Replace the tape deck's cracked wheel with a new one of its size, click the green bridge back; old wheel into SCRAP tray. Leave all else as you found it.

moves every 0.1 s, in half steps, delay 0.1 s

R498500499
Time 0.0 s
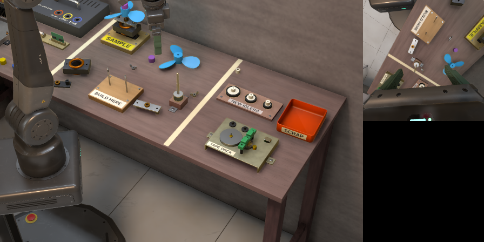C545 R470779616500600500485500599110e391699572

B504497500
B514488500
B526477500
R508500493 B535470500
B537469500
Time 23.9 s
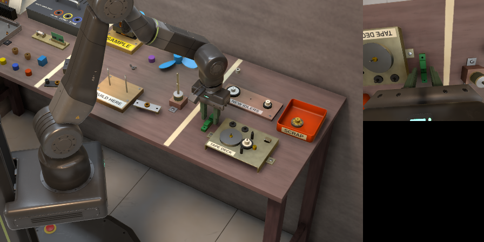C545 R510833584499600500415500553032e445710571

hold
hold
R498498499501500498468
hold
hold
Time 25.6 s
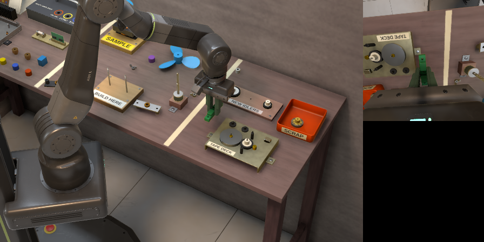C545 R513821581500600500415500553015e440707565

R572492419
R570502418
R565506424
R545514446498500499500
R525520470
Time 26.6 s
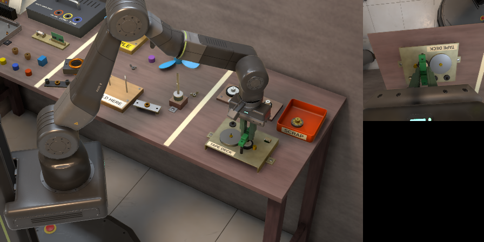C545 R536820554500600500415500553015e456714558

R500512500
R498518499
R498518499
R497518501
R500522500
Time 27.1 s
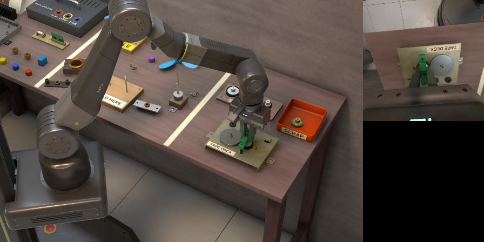C545 R536823554500600500415500553015e458715558

R498530499
R497536501
R497536501
hold
hold
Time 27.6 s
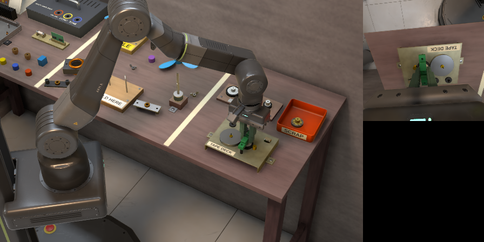C545 R536823554501600500415501553015e458715558

R497526501
R497516501
R497506501
R497498501
R497496501
hold
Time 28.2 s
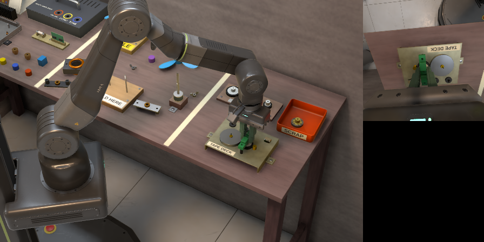C545 R536823554501600500415501553015e458715558

hold
R497496501499500502525
hold
hold
hold
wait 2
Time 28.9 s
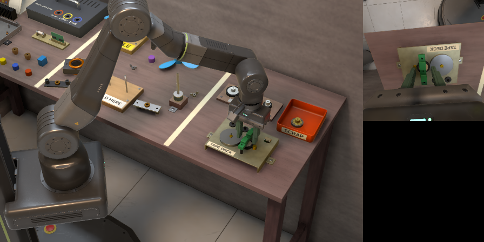C545 R536823554500600499415500553040e458715558

R498488499
R498470499
R498444499
R498418499
R498412499
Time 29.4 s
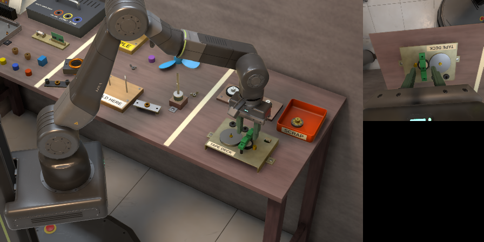C545 R536817554500600499415500553040e455713558

R498430499
R498458499
hold
hold
R497500501
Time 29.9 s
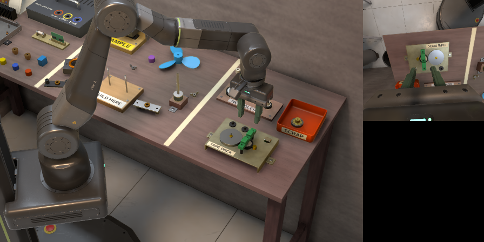C545 R536802554500600499415500553040e450710557

hold
hold
hold
hold
hold
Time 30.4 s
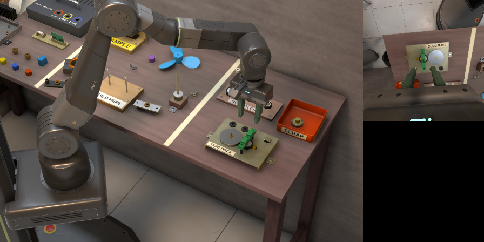C545 R536802554500600499415500553040e450710557

hold
hold
hold
hold
hold
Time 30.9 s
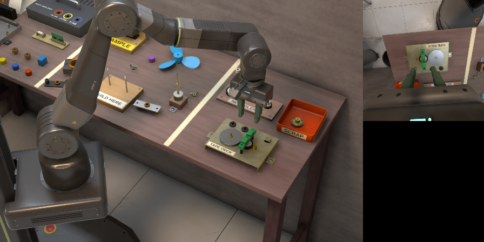C545 R536802554500600499415500553040e450710557

done
